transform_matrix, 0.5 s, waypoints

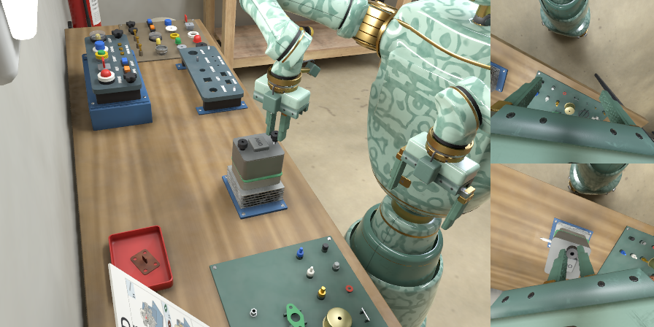R 415 -187 182, -1 -1 -100, -26 96 -1, 21. L 340 138 198, 0 -1 -100, 0 100 -1, 110. Base. Camera 958 368 740, -49 -59 -65, -80 59 6
right matrix: -0.965 -0.262 -0.007 0.415 -0.262 0.965 -0.012 -0.187 0.010 -0.010 -1.000 0.182; gripper: 0.021
left matrix: -1.000 -0.001 0.000 0.340 -0.001 1.000 -0.008 0.138 0.000 -0.008 -1.000 0.198; gripper: 0.110
base: 0.000 0.000 0.000

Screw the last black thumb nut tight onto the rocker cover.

right matrix: -0.963 -0.269 -0.008 0.415 -0.269 0.963 -0.004 -0.187 0.009 -0.001 -1.000 0.185; gripper: 0.000
left matrix: -1.000 -0.001 0.001 0.340 -0.001 1.000 -0.008 0.138 -0.001 -0.008 -1.000 0.198
